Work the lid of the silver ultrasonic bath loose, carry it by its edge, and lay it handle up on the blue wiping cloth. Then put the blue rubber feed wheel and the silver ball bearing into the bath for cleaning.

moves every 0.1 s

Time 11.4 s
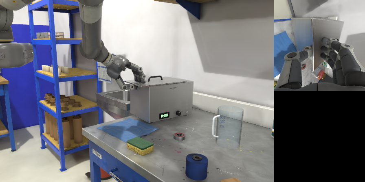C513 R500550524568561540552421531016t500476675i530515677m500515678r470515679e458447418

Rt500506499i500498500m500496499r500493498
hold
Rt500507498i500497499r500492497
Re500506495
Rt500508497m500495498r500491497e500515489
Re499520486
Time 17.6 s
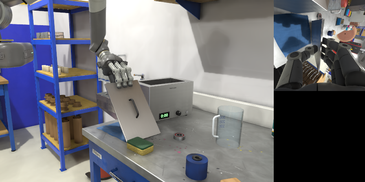C513 R485549499547562437537421451001t500484674i530509676m500508677r470508678e454429485

R479534526e504531531
R482537523501499500500e505534526
R484540520501499501500t500514495i500489495m500490495r500488494e504535524
R486541518501500501500e503535522
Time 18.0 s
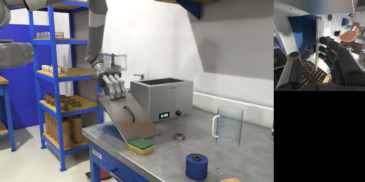C513 R476567511547562438538422450002t500482676i530507675m500507677r470507678e455444498

R489542515t500516494i500491496m500491496e502536519
R491540511502500501500
R493532507
R496523504
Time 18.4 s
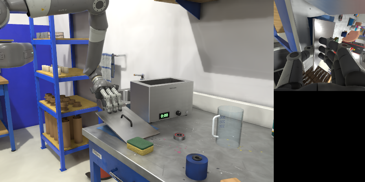C513 R472584516547562437538422450005t500479677i530507675m500507676r470507677e455459507

R498516503t500519492i500492497m500492497r500489495
R498511502
R499507500
hold
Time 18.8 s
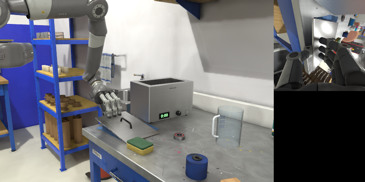C513 R471589517548561437537421451007t500478677i530507675m500508677r470508677e454464510

hold
R500500500t500522491i500493498m500492497
R501500499505500504500t500517494i500495498m500494498r500491497
R503499497509500507500t500506498i500498499m500498499r500497499e518489468
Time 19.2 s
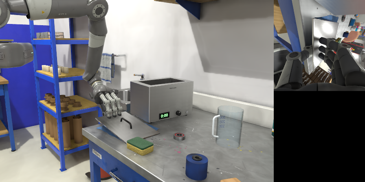C513 R471589517547562437537421451007t500478678i530507675m500508677r470508678e454464509

R504497495513500510500t500499500i500501500m500501500r500501500
R505496495516500511500t500499499i500502500m500502500r500502500
R503497496516500512500t500500499i500503500m500503500r500503500
R501498498515500512500t500500499i500503500m500503500r500503500
